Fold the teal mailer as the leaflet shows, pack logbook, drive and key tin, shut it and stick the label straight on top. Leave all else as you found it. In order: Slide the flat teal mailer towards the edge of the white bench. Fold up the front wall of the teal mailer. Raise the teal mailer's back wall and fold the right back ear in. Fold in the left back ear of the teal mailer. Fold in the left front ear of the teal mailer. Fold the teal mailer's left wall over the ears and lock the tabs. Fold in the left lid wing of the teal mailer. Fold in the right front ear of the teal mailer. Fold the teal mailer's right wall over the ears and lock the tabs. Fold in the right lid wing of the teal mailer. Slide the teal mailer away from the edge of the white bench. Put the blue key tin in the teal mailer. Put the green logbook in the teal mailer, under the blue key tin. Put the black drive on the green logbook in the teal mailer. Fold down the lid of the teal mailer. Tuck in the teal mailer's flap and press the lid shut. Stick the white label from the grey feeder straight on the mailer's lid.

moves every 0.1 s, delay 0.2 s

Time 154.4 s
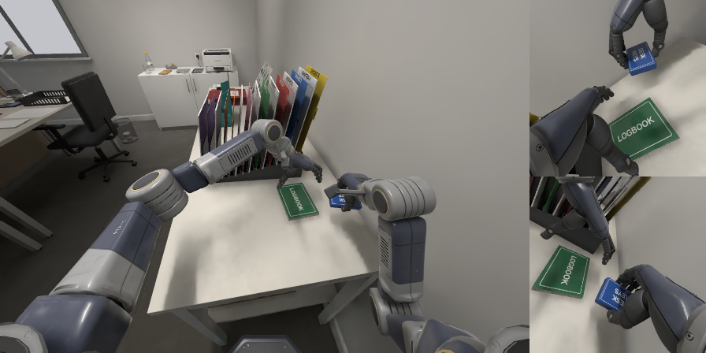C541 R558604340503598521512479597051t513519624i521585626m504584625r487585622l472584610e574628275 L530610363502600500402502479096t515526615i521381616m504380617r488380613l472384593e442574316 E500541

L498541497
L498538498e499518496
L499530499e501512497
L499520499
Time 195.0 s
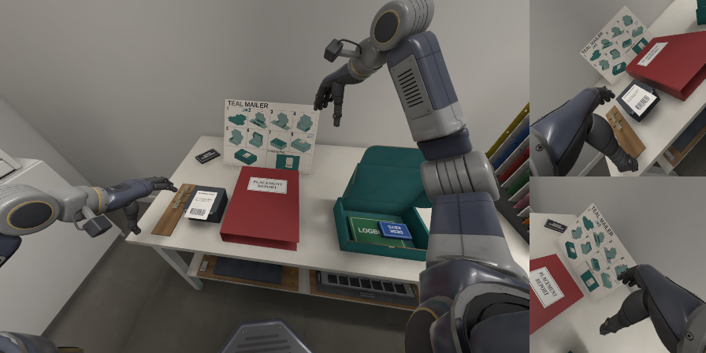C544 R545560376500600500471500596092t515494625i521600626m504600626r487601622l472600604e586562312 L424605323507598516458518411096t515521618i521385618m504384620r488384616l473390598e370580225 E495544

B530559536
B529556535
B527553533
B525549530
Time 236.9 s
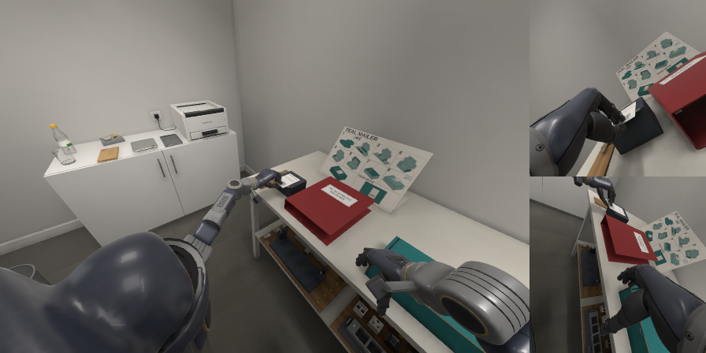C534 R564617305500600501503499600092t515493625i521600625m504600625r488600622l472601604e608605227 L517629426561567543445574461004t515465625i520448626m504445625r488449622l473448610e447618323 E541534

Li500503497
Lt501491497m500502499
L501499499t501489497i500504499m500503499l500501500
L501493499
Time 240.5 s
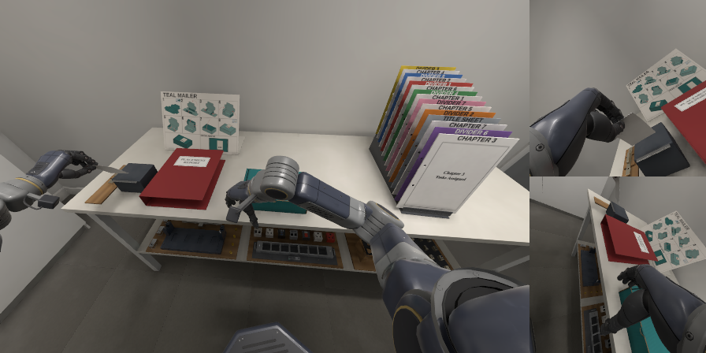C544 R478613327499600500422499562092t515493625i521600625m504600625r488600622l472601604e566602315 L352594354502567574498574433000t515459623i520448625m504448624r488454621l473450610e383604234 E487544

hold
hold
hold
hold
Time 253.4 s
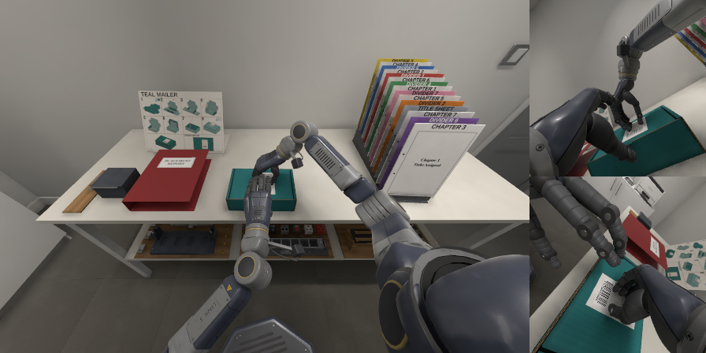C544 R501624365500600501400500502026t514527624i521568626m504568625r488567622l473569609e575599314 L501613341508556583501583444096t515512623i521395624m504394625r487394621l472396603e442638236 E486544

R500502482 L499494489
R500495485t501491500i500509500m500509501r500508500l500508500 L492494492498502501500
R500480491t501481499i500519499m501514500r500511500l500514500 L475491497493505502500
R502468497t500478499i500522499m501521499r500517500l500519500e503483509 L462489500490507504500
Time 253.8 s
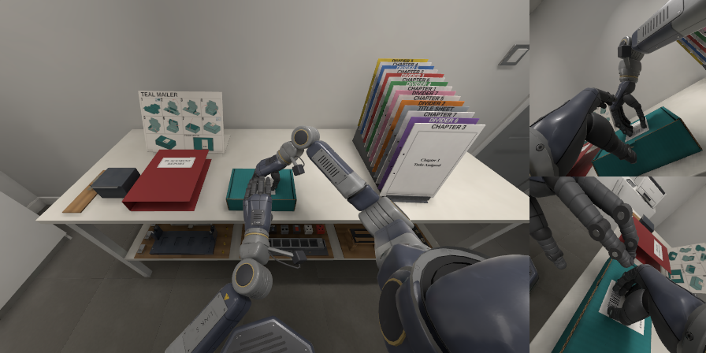C544 R501623359500600500400500502034t515522625i521572626m504571626r488569622l473571609e577602312 L500611337509557582500582443096t515512623i521394624m504394625r487394621l472396602e442639233 E486544

R511471500t500478499i500521499m500522499r500522500l500520497 L459488500490508504500
R522478502t500482499i500516499m500523499r500525500l500517494 L461488500490509504500
R529481503t500487499r500520499 L461488501489509504500
R534481504i500505500l500507496 L457488501487510505500
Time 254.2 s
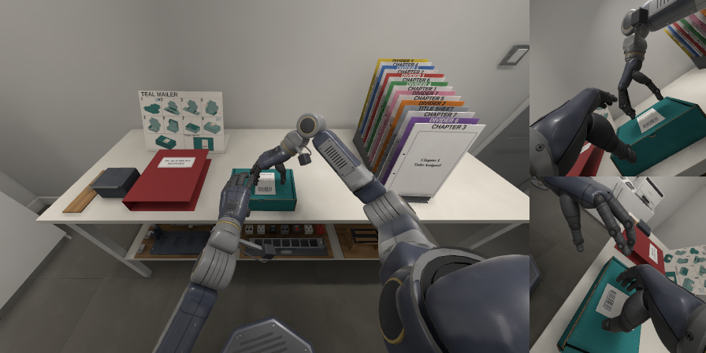C544 R506612359500600500400500502090t515494624i521599625m504599626r488596623l473596607e580596314 L483607338514570571489572431096t515512623i521394624m504394625r487394621l472396602e442639230 E486544

R537481504i500503499l499506497 L455487500486511505500e478493542
R537481504 L454486500487511505500
R537481504e516487496 L454487500487511505500
R537481504e516485496 L454487500486511505500
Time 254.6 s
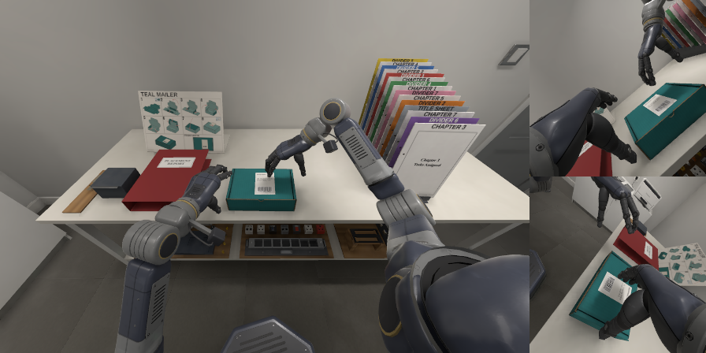C544 R522604361500600500400500502096t515488623i521605624m504606625r488607621l472603603e586593311 L463602338517583553473556422096t515512623i521394624m504394625r487394621l472396602e434636246 E486544

R529485503 L464490500489509504500
R513492500 L483494499
hold
hold
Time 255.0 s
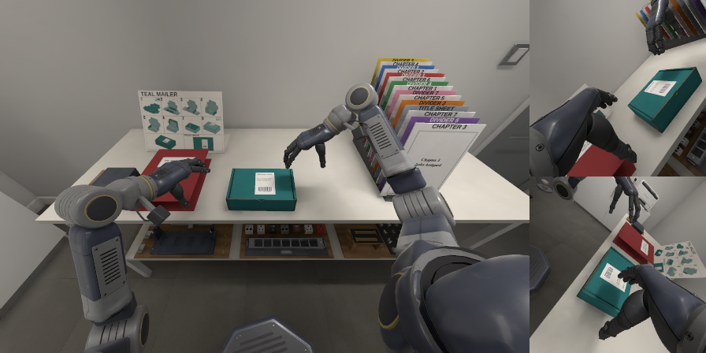C544 R534597362500600500400500502096t515488623i522605624m504606625r488607621l472604602e591588310 L448598337518590539460543419096t515512623i521394624m504394625r487394621l472396602e422628259 E486544

R500500499
hold
hold
L500500498
hold
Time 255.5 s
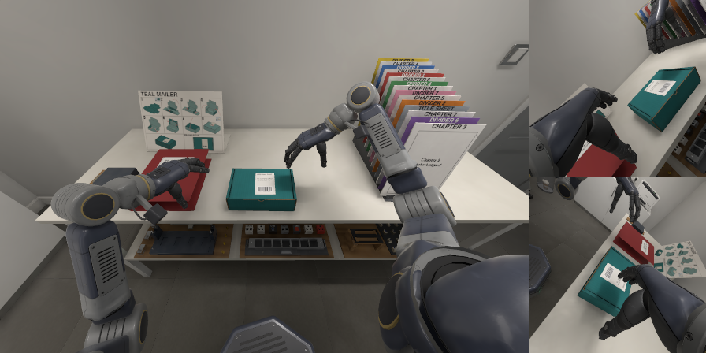C544 R534597362500600500400500502096t515488623i522605624m504606625r488607621l472604602e591588310 L449598338518591538460543419096t515512623i521394624m504394625r487394621l472396602e422628259 E486544

hold
hold
hold
hold
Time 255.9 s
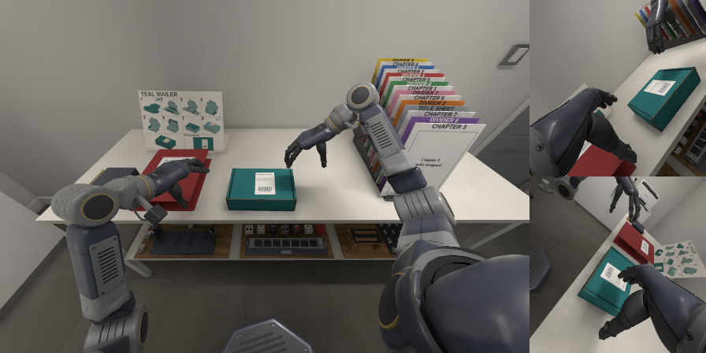C544 R534597362500600500400500502096t515488623i522605624m504606625r488607621l472604602e591588310 L449598337518591538460543419096t515512623i521394624m504394625r487394621l472396602e422628259 E486544

hold
hold
hold
hold
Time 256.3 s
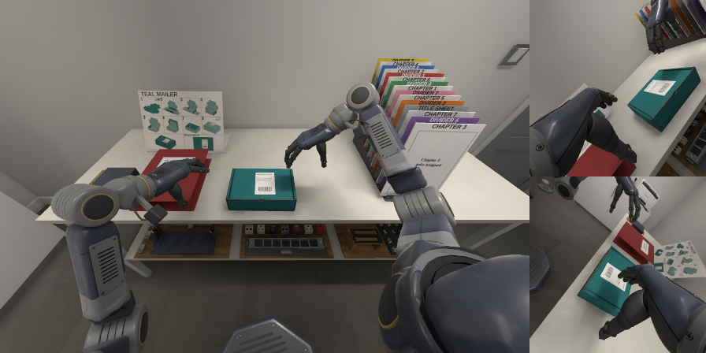C544 R534597362500600500400500502096t515488623i522605624m504606625r488607621l472604602e591588310 L449598337518590538460543419096t515512623i521394624m504394625r487394621l472396602e422628259 E486544

hold
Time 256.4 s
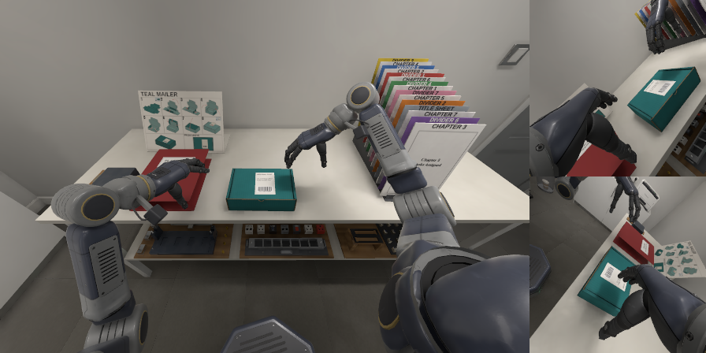C544 R534597362500600500400500502096t515488623i522605624m504606625r488607621l472604602e591588310 L449598337518590538460543419096t515512623i521394624m504394625r487394621l472396602e422628259 E486544

hold
hold
hold
hold
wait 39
done
